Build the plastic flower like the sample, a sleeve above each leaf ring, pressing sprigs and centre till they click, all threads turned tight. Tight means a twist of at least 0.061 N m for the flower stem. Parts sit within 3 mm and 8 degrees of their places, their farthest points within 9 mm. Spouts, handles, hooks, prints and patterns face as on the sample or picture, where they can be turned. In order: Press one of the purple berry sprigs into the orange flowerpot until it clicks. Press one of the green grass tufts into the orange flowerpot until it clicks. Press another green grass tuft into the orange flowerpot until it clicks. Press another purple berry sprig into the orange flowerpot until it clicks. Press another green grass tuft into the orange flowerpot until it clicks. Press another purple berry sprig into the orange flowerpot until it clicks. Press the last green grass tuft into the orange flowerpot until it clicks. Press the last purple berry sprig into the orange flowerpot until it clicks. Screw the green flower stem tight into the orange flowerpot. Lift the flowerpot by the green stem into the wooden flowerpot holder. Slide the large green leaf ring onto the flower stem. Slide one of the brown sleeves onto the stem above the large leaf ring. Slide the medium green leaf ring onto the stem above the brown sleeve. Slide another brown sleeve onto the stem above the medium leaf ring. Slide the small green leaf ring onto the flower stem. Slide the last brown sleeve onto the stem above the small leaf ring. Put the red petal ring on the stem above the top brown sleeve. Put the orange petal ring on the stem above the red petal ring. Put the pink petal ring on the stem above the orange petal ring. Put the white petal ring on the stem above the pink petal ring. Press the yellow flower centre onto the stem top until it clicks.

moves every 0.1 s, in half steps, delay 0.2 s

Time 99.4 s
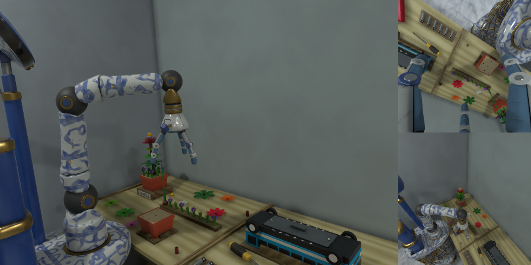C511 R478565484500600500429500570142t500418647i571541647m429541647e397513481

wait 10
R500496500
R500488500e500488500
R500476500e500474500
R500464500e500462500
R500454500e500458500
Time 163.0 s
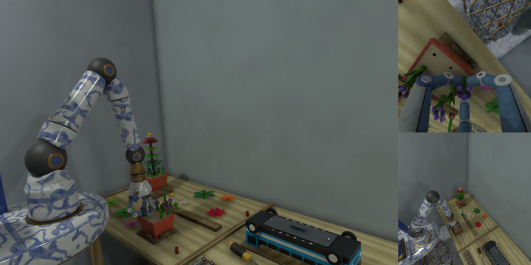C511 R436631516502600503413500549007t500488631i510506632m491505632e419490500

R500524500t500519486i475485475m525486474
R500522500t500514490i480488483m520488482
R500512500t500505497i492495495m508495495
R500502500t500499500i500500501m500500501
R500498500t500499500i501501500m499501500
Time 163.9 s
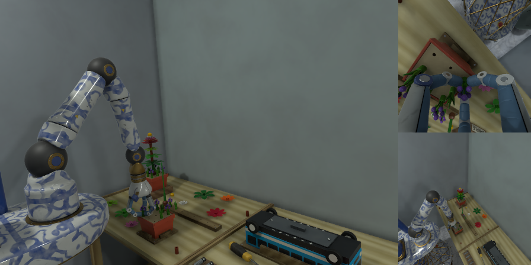C511 R436631516501600503413500550011t500486631i512507631m489506632e418490499

Ri507504501m492505501
Rt500496501
Rt500498501
R500498500t500502501i498499501m502499500
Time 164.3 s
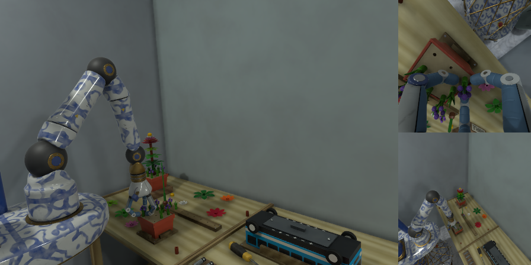C511 R436631516501600503413500550028t500478632i519511632m481511632e418490499

R500490500t500505499i497498498m504498498
R500478500t500502500i499499500m502499500
R498462500t500503499i496497498m504497498
R500450502t500506497i491495495m509495495
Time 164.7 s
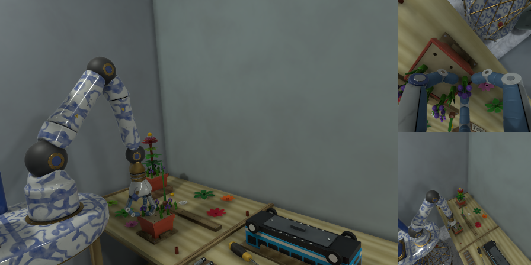C511 R436629516501600503413500549024t500481632i518510632m483510632e416488498

R506444511500504500500t500499500i499500501m499500501
R517448523500510500500t500497501
R531462547500516502500
R543478565498522502500
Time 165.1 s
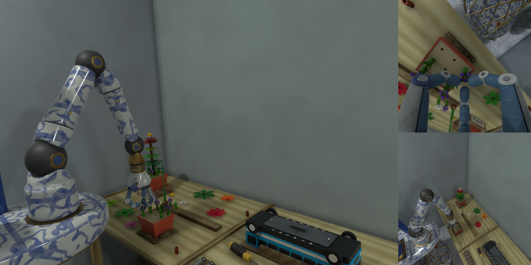C511 R437619517502600504414500551017t500482631i514508630m487508630e407482494

R551496578498526500500
R557510587498530500500i501500500e506550564
R558522591500530500500e513562569
R555530589500530500500e518568566
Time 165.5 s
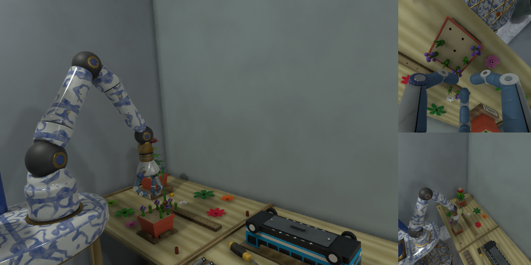C511 R446615531501600502424499565024t500479632i517510633m483510633e407489504

R554540583500530500500e524574563
R554548579500528500500e527582558
R546556569502522500500e527582548
R534560553502518500500
